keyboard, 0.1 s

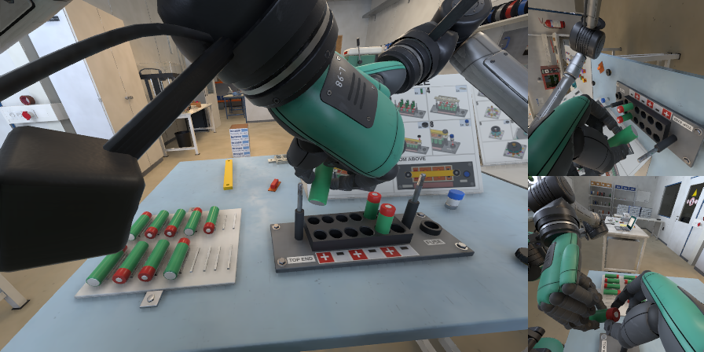R 76 81 224, -33 82 -47, -94 -23 25, 6, tips 15 32 124, 15 62 125, 7 44 67, -9 40 60, -21 39 54. L 64 102 195, 2 71 71, -95 -21 24, 6, tips 16 -31 124, 16 -60 125, 7 -45 63, -10 -43 56, -22 -41 51. Base. Head 9 4. Camera 268, -2 44 90, 100 6 0

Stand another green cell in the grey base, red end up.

R> x6 middle 0 0 -2 ring 0 1 -1 L> x6 thumb -1 11 4 index -2 -10 4
